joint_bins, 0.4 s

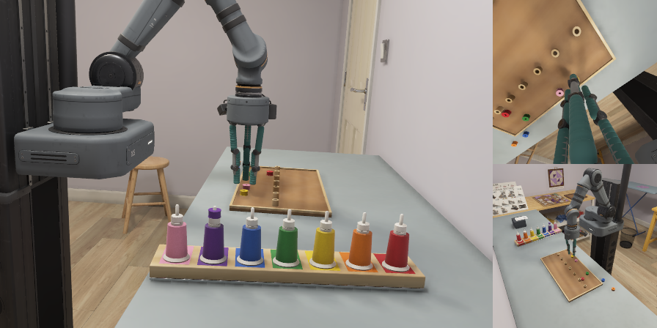R joints -87 83 26 123 -9 36 -5, 376 180 53, 1 0 -100, 0 -100 0, 30. Torso joints 708. Base. Camera 431 -924 335, -5 97 -22, 100 6 5

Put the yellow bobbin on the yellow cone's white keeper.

127 129 133 129 130 121 129 59 128 128 128 128
